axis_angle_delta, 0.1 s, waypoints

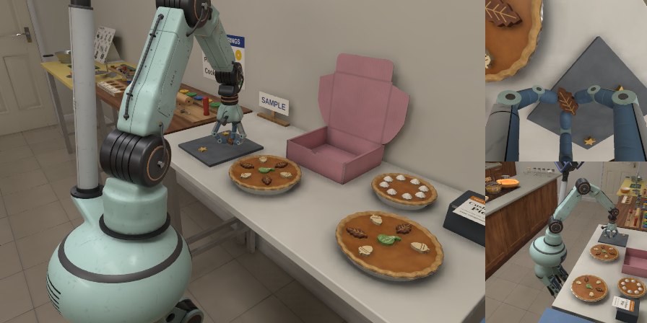R 396 228 62, 1 1 -100, -16 99 1, 29, tips 0 -22 132, 20 11 132, -20 11 132. Base. Camera -281 -710 564, 55 71 -45, 79 -62 -1

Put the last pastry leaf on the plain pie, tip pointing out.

position: -0.5 -6.3 -0.1; rotation: -0.45 0.26 0.86 1.3; gripper: 1.4; thumb: 0.0 0.1 -0.1; index: -0.2 -0.1 -0.1; middle: 0.3 -0.1 -0.2
base: 0.0 0.0 0.0
